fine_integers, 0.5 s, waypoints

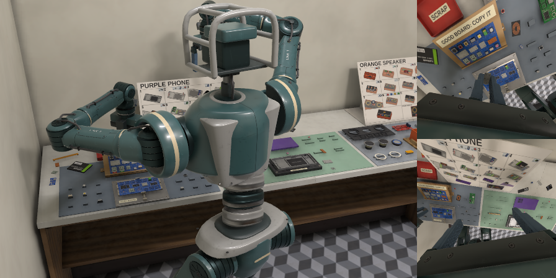R 447 -239 377, 0 0 -100, 0 -100 0, 110. L 450 118 145, -1 0 -100, -87 -48 0, 14. Base. Camera -876 734 953, 71 -52 -48, -59 -81 1
44718,-23927,37739,31413,-8,-21,11000,44969,11793,14549,-27061,15950,108,1355,0,0,0

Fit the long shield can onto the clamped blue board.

44734,-23921,37733,31419,-6,-6,11000,44990,11790,14541,-27057,15949,124,1069,-2754,-2874,1610
